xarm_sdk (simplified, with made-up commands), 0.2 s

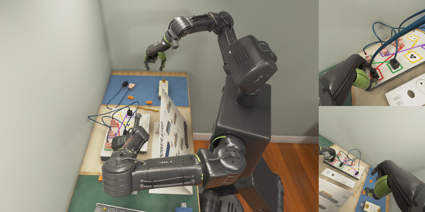R 422 -178 1175, 1 1 -100, 97 26 2, 29, tips 15 16 124, 15 77 125, 6 44 74, -10 41 65, -21 39 59. L 487 83 864, 5 -29 -96, -96 -28 4, 11, tips 17 -29 124, 16 -64 125, 7 -45 63, -10 -43 56, -22 -42 51. Base. Camera 109 630 1768, 24 -68 -70, -94 -34 1
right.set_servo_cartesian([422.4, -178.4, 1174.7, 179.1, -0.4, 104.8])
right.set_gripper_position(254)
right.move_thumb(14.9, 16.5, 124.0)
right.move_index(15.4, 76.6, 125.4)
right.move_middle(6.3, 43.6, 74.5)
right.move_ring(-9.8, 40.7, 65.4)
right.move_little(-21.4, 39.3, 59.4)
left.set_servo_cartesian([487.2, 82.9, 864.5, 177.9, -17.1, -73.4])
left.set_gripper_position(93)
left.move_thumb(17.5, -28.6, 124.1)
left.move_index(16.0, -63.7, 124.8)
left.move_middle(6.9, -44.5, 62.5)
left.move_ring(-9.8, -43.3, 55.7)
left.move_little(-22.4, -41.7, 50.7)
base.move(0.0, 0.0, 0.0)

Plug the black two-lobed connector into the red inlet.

right.set_servo_cartesian([423.8, -177.9, 1174.4, 179.1, -0.3, 104.8])
right.set_gripper_position(255)
right.move_thumb(15.2, 16.3, 124.0)
right.move_index(15.4, 77.5, 125.4)
right.move_middle(6.3, 43.6, 74.6)
right.move_ring(-9.9, 40.8, 65.6)
right.move_little(-20.9, 39.3, 59.0)
left.set_servo_cartesian([486.7, 80.9, 862.2, 177.2, -17.4, -73.2])
left.set_gripper_position(0)
left.move_thumb(17.5, -27.6, 124.1)
left.move_index(16.0, -64.7, 124.8)
left.move_middle(6.8, -44.6, 62.4)
left.move_ring(-9.9, -43.5, 55.6)
left.move_little(-22.1, -41.7, 50.7)
